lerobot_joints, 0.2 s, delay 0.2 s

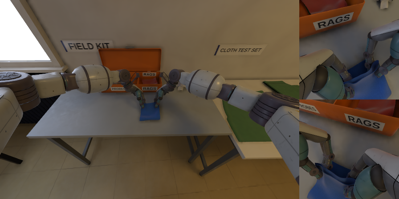R joints 91 35 -82 80 97 -71 44, 716 -48 867, -68 37 -64, 73 22 -65, 0, tips 23 51 151, 29 70 154, 6 70 154. L joints 103 35 -101 80 110 -60 42, 712 48 866, -68 -37 -63, -72 21 66, 0, tips 22 -50 152, 29 -68 153, 6 -64 154. Torso joints 481. Base. Head 0 45. Camera 197 0 1447, 71 0 -71, 0 -100 0
{"right_j1.pos": 91.2, "right_j2.pos": 35.0, "right_j3.pos": -81.5, "right_j4.pos": 80.1, "right_j5.pos": 96.6, "right_j6.pos": -70.6, "right_j7.pos": 43.8, "right_grip.pos": 0, "right_thumb_x.pos": 22.6, "right_thumb_y.pos": 50.9, "right_thumb_z.pos": 151.5, "right_index_x.pos": 29.0, "right_index_y.pos": 69.9, "right_index_z.pos": 153.9, "right_middle_x.pos": 6.1, "right_middle_y.pos": 70.3, "right_middle_z.pos": 154.4, "left_j1.pos": 103.4, "left_j2.pos": 34.9, "left_j3.pos": -101.5, "left_j4.pos": 80.2, "left_j5.pos": 110.3, "left_j6.pos": -60.2, "left_j7.pos": 41.5, "left_grip.pos": 0, "left_thumb_x.pos": 22.0, "left_thumb_y.pos": -50.0, "left_thumb_z.pos": 151.9, "left_index_x.pos": 29.4, "left_index_y.pos": -68.2, "left_index_z.pos": 153.3, "left_middle_x.pos": 6.5, "left_middle_y.pos": -63.8, "left_middle_z.pos": 153.9, "t1.pos": 481.2, "forward.pos": 0.0, "left.pos": 0.0, "turn_left.pos": 0.0, "pan.pos": 0.1, "tilt.pos": 45.1}

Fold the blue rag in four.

{"right_j1.pos": 91.1, "right_j2.pos": 34.6, "right_j3.pos": -81.5, "right_j4.pos": 79.0, "right_j5.pos": 97.1, "right_j6.pos": -71.0, "right_j7.pos": 43.2, "right_grip.pos": 0, "right_thumb_x.pos": 24.1, "right_thumb_y.pos": 68.6, "right_thumb_z.pos": 144.5, "right_index_x.pos": 28.9, "right_index_y.pos": 56.8, "right_index_z.pos": 148.8, "right_middle_x.pos": 6.1, "right_middle_y.pos": 63.4, "right_middle_z.pos": 151.1, "left_j1.pos": 103.5, "left_j2.pos": 34.2, "left_j3.pos": -102.2, "left_j4.pos": 79.0, "left_j5.pos": 111.6, "left_j6.pos": -60.4, "left_j7.pos": 40.7, "left_grip.pos": 0, "left_thumb_x.pos": 23.6, "left_thumb_y.pos": -69.4, "left_thumb_z.pos": 144.1, "left_index_x.pos": 28.8, "left_index_y.pos": -57.1, "left_index_z.pos": 148.4, "left_middle_x.pos": 6.8, "left_middle_y.pos": -57.1, "left_middle_z.pos": 150.5, "t1.pos": 481.4, "forward.pos": 0.0, "left.pos": 0.2, "turn_left.pos": 0.0, "pan.pos": 0.1, "tilt.pos": 45.0}
